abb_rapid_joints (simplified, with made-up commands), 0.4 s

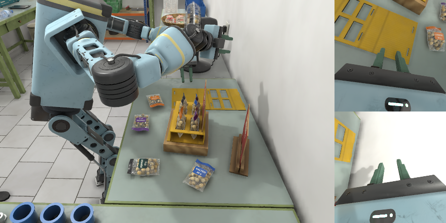R joints 133 87 -107 122 47 -30 -53, 554 -389 306, 93 21 -30, 25 26 93, 36. L joints 88 -1 -76 57 100 -63 -60, 510 -163 53, -20 -67 -71, -96 28 0, 30. Torso joints 451. Base. Camera 28 -1054 605, 31 74 -60, 92 -39 -1
T_ROB_R: MoveAbsJ [132.6,87.4,-106.9,122.4,47.5,-30.5,-52.8], v10, fine, tool0;
T_ROB_R: g_MoveTo 36.0;
T_ROB_L: MoveAbsJ [88.3,-1.5,-75.7,57.0,100.4,-63.3,-60.2], v10, fine, tool0;
T_ROB_L: g_MoveTo 30.3;
Set_torso [451.0];
Set_base [0.0,0.0,0.0];

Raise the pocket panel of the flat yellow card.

T_ROB_R: MoveAbsJ [128.8,73.4,-106.1,113.0,62.6,-53.0,-40.3], v300, fine, tool0;
Set_base [0.0,-0.1,0.0];
